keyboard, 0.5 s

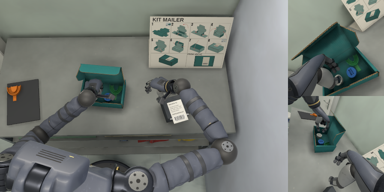R 61 1175 466, -13 98 -12, -71 0 71, 45, tips 15 17 125, 24 77 125, 7 77 125, -10 40 66, -21 39 59. L -210 1204 488, 1 100 1, -2 1 -100, 14, tips 15 -32 124, 24 -61 125, 7 -62 125, -10 -40 65, -21 -39 57. Base. Camera 1314, 1 93 36, 100 -1 0

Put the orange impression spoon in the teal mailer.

L> a115 r2 s20 q3 little -1 -1 2
